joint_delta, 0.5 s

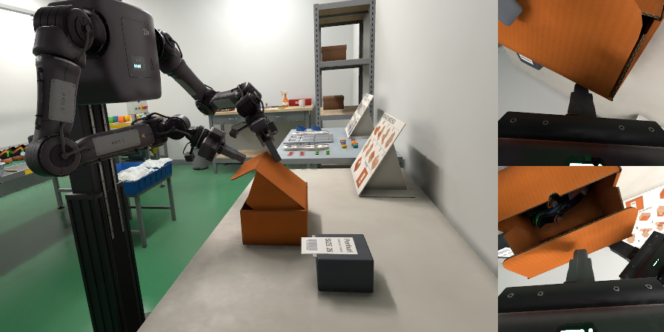R joints -4 22 -66 119 57 -38 18, 418 -4 1017, 84 19 -50, -3 95 31, 0. L joints 23 40 -41 108 -48 -39 113, 514 73 998, 49 -40 -78, -3 88 -47, 0. Torso joints 883. Base. Camera 676 -937 1224, -24 94 -23, 97 23 -7

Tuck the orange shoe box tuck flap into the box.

R502517518421413544604501 L491500498504496494510501 B500500500
